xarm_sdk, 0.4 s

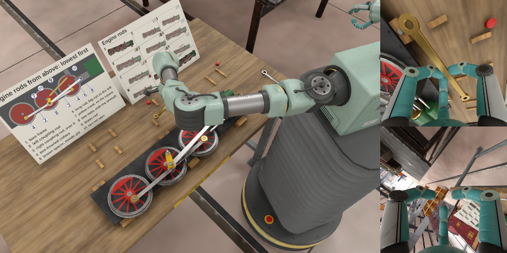R 469 -312 211, 74 36 -58, -53 83 -16, 34, tips 0 -25 133, 22 13 133, -21 12 133. L 361 570 69, -4 -3 -100, 86 50 -5, 6, tips 0 17 132, 4 -5 131, -8 -5 130. Base. Camera -370 743 1071, 51 -18 -84, -33 -94 0
right.set_servo_cartesian([468.9, -311.5, 211.3, -164.5, 53.3, -135.2])
right.set_gripper_position(201)
right.move_thumb(0.0, -25.0, 132.5)
right.move_index(21.5, 12.5, 132.9)
right.move_middle(-21.2, 12.3, 132.9)
left.set_servo_cartesian([361.1, 569.5, 69.1, -177.0, 0.3, 120.1])
left.set_gripper_position(37)
left.move_thumb(0.0, 17.3, 132.5)
left.move_index(3.7, -4.9, 131.0)
left.move_middle(-8.3, -5.2, 130.1)
base.move(0.0, 0.0, 0.0)

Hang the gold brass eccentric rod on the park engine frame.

right.set_servo_cartesian([468.1, -311.5, 211.6, -164.5, 53.3, -135.2])
right.set_gripper_position(204)
right.move_thumb(0.0, -24.4, 132.7)
right.move_index(21.4, 12.5, 132.9)
right.move_middle(-21.0, 12.8, 133.0)
left.set_servo_cartesian([260.6, 576.9, 135.9, -179.6, 0.2, 125.1])
left.set_gripper_position(0)
left.move_thumb(0.0, 5.2, 124.5)
left.move_index(-6.8, 5.1, 121.5)
left.move_middle(3.1, 1.7, 120.3)
